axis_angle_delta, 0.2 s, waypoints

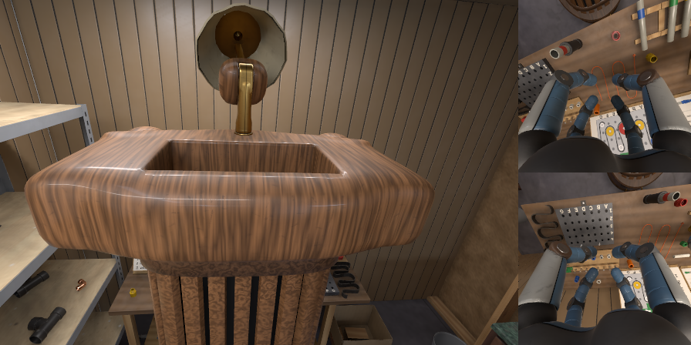R 501 -340 359, 0 0 -100, 76 64 0, 46, tips 0 -33 179, 32 0 179, 0 32 179, -32 0 179. L 492 -51 258, 0 0 -100, -42 91 0, 46, tips 0 33 179, 33 0 178, 0 -33 179, -32 0 178. Base. Camera -524 14 1127, 92 -10 -39, -8 -100 5

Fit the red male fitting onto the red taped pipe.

right position: 0.0 -0.1 0.0; gripper: 4.6; thumb: 0.0 -0.1 0.0; index: 0.0 0.0 0.0; middle: 0.0 0.0 0.0; ring: 0.0 0.0 0.0
left position: 7.4 6.4 1.3; rotation: 0.00 0.01 -1.00 16.2; gripper: 4.6; thumb: 0.0 0.0 0.0; index: 0.1 0.0 0.0; middle: 0.0 0.0 0.0; ring: 0.0 0.0 0.0
